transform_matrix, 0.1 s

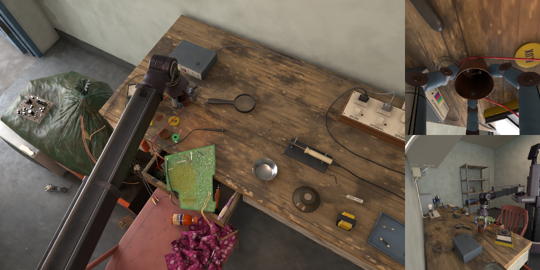R 617 884 56, 13 19 -97, -99 -4 -15, 50, tips 0 -31 146, 29 17 146, -30 18 146. Camera 631 169 1059, 2 47 -88, 97 -22 -10
matrix: 0.071 -0.988 0.134 0.617 -0.980 -0.044 0.194 0.884 -0.186 -0.145 -0.972 0.056; gripper: 0.050; thumb: 0.000 -0.031 0.146; index: 0.029 0.017 0.146; middle: -0.030 0.018 0.146

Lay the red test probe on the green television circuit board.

matrix: 0.252 -0.958 0.137 0.621 -0.954 -0.222 0.200 0.882 -0.161 -0.181 -0.970 0.057; gripper: 0.035; thumb: 0.000 -0.022 0.143; index: 0.019 0.011 0.143; middle: -0.019 0.011 0.143
